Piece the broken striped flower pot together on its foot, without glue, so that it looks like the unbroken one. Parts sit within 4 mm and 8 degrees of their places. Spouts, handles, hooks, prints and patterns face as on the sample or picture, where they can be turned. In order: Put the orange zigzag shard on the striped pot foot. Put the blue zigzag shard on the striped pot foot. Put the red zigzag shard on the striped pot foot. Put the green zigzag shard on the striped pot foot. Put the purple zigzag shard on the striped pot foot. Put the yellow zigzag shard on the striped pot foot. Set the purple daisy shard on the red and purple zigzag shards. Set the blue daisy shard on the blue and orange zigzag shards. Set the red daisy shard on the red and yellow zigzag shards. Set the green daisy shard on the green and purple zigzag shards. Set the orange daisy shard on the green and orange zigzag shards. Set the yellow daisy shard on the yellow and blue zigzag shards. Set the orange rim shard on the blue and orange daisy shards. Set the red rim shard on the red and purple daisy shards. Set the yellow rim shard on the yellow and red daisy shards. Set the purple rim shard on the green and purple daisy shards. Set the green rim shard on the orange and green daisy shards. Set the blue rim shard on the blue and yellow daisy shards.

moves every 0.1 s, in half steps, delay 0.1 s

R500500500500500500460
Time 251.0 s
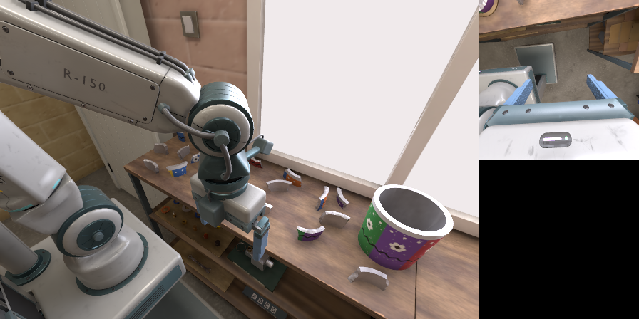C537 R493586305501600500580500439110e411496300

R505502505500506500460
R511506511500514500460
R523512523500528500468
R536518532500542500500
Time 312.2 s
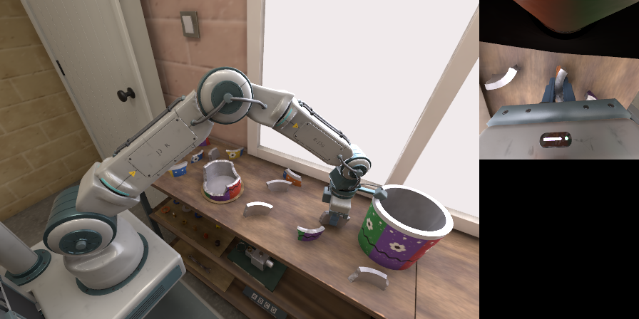C537 R569640353505600500463502407013e490536349

R500498500
R500496500
R500488500
R497480503500498500500
R484476511500490500500
R470476521500482500500
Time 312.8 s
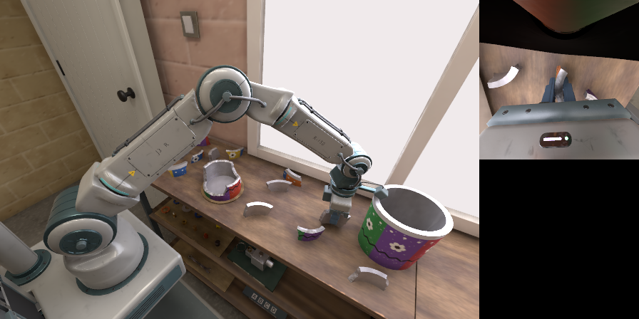C537 R568637353505600500464502407013e489534349

R451480532498470501500
R433484542498458501500
R413486551498448499500
R402480556498442499500
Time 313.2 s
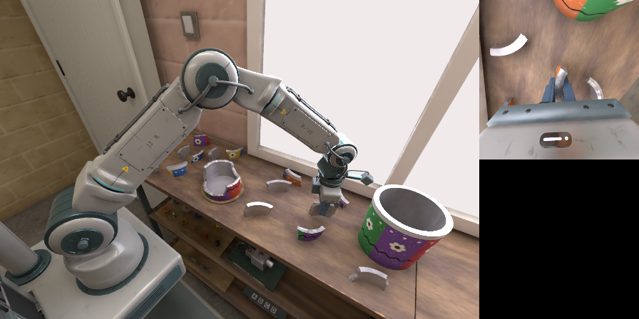C537 R557634361505600500489501401013e480524350

R396472558496438501500
R395466554496436501500
R393460548496438501500
R394452544498438501500
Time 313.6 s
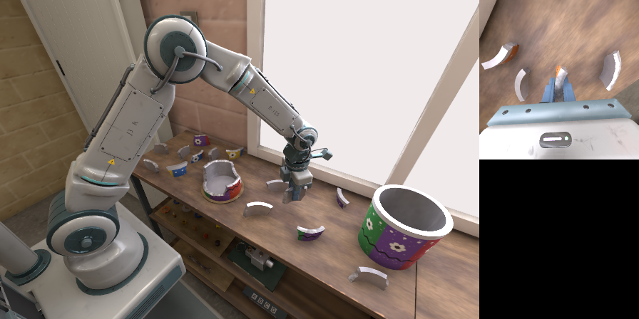C537 R534628373506600500534498406013e465512349

R395448540498440501500
R394446538498440501500
R391450534496440501500
R389456533496438501500
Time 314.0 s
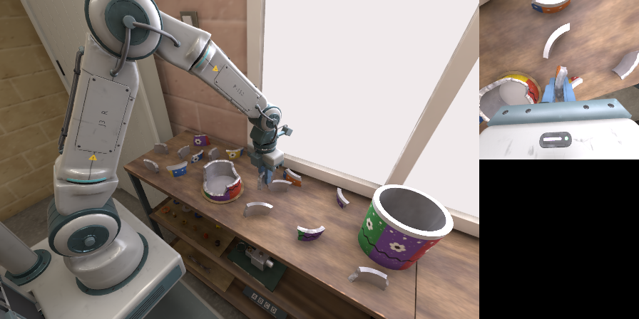C537 R512617381506600501571496430013e448502343

R386470530496436501500
R383488526498436501500
R382512523498436501500
R384530518498438499500
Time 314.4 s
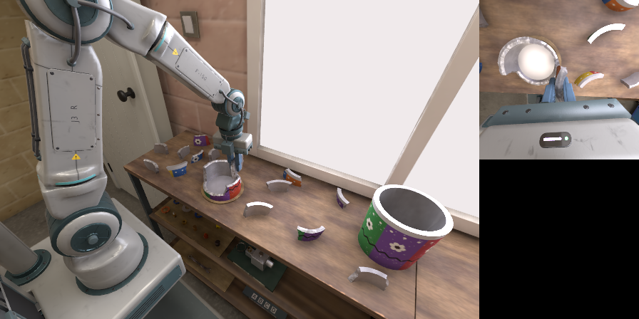C537 R487612387506600502595495470013e436497338

R394544515498442499500
R406550512498448501500
R425550508498458501500
R444544507498468501500
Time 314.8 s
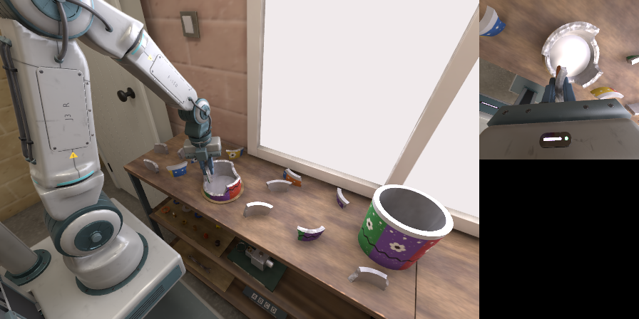C537 R468621390506600502600494507013e433497339

R466534505498480501500
R487526504500490500500
R498514501500496500500
hold
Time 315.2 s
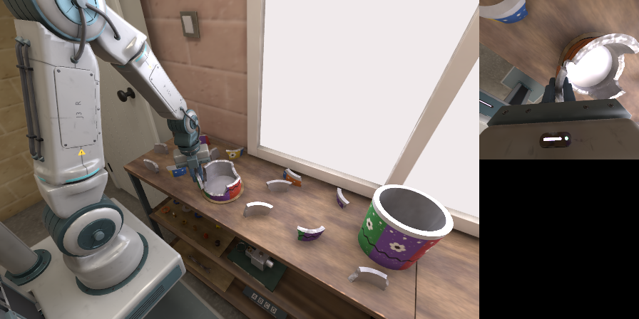C537 R459629391506600502597494524013e435499344

R500498500
hold
hold
R504500501
R507500502
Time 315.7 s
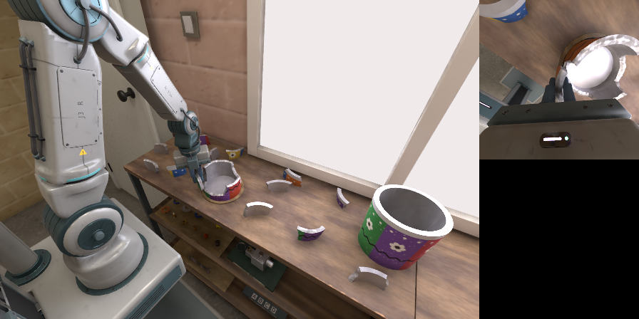C537 R460629391506600502597494525013e435499344

R509502504
R509502504
R509502504
R509502504
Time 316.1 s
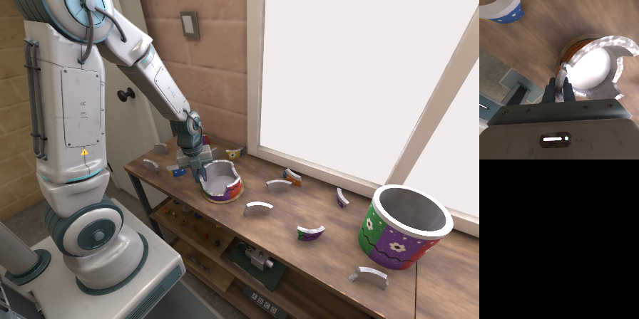C537 R462630392506600502597494524013e436499345

R507504502500498500500
R507506502
R507506502
R507508502
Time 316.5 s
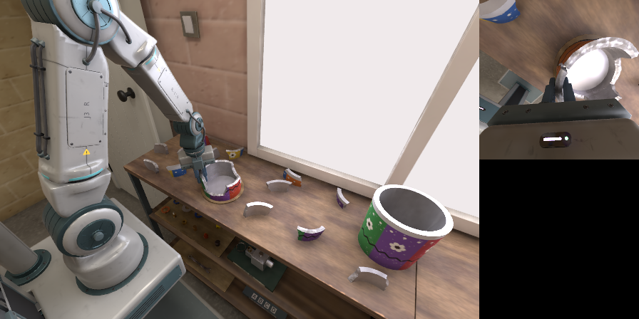C537 R463631392506600502597494525013e438500347

R504508501
R502508499
R500508500
R500508500
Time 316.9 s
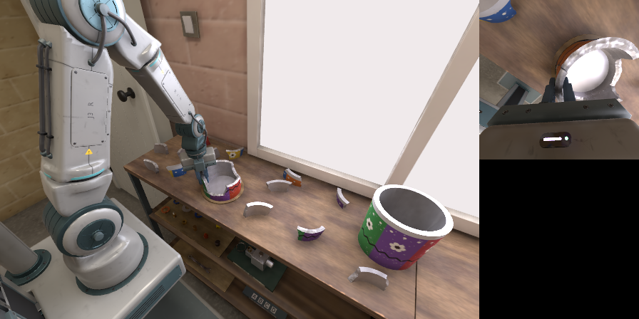C537 R464633393506600502597494525013e439501348

R500508500
R500506500
R500498500
hold
hold
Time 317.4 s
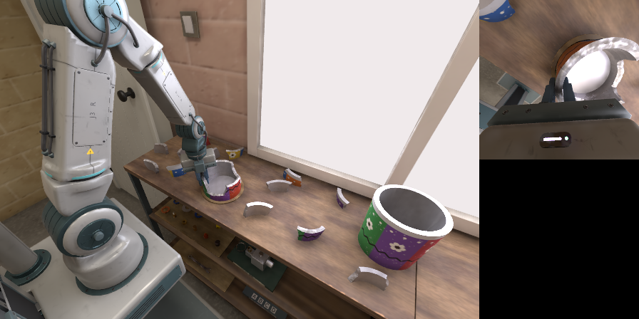C537 R464634393506600502597494525013e439501349

R500500500
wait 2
R500498500500500500525
R500500500
hold
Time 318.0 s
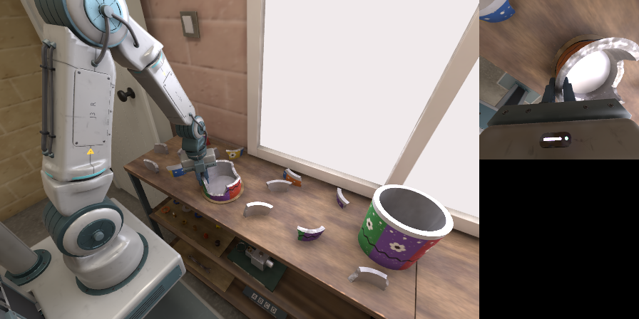C537 R464634393506600502597494525037e439501349

hold
R502498499
R500496500
R500488500
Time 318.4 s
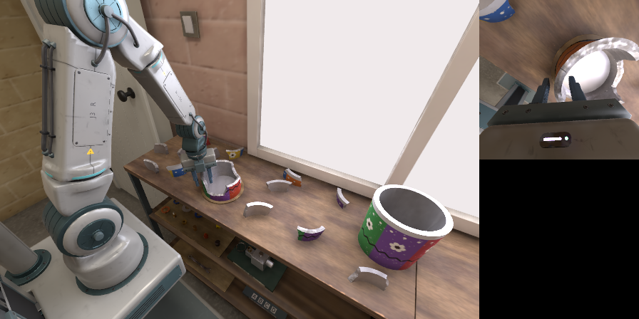C537 R464634393506600502597494525038e439501349

R498478499
R498460499
R498446499
R498442499
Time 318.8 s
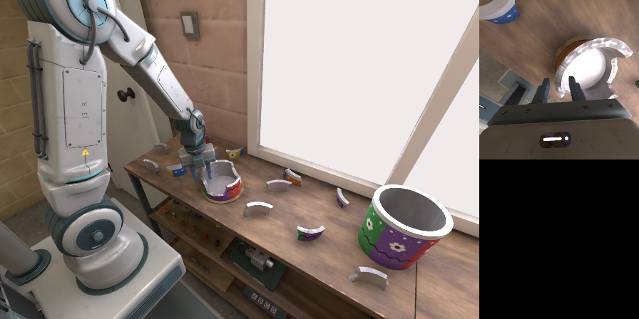C537 R463626393506600502597494525038e435498343

R501448496500504500500
R518464489501510502500
R536482480501520502500
R557496467503532503500
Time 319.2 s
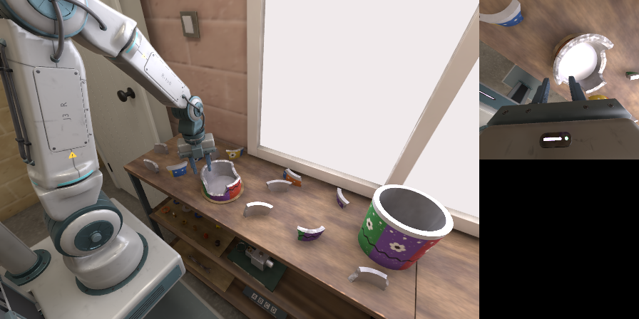C537 R467618390506600502598494518038e432496337

R571502455504540505500
R588508444502548506500
R599512439502556506500
R605514438502560506500
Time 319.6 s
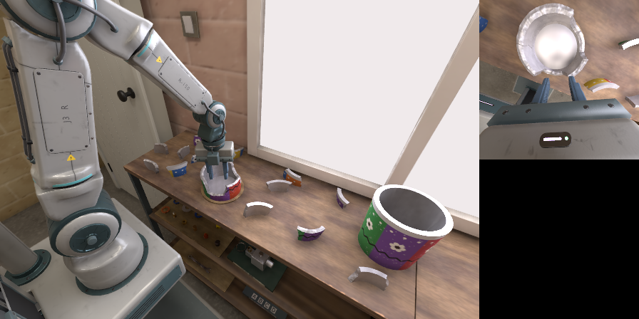C537 R485619379502600503599499483038e438498336

R607512435502560506500
R606514433500560506500
R606516433500560506500
R607516435500560506500
